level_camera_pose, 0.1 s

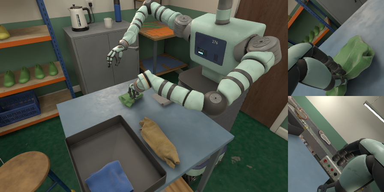R -180 414 867, -30 85 -44, -48 -53 -70, 50, tips 13 8 105, 18 70 105, 4 71 105. L -58 538 703, -7 99 8, 67 11 -73, 0, tips 13 -32 105, 18 -43 106, 2 -41 104. Base. Camera 576, -1 60 80, 100 1 0
R455604467470585456452447430050t500500500i500500500m500500500 L485634426493599508567511427000t500500500i500500500m500500500 B500500500

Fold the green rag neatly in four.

R455604467470585456452447430049i500499500m500499500 L485632426491599510567514427000t503471486i498520490m501507496
